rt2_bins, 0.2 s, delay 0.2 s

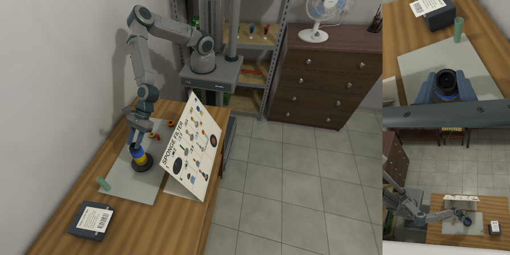R 739 -98 160, 67 -18 -72, -24 -97 2, 33. Base. Camera 1116 361 824, -60 -28 -75, -33 94 -9

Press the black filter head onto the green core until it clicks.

0 128 128 127 128 128 128 185 128 128 128
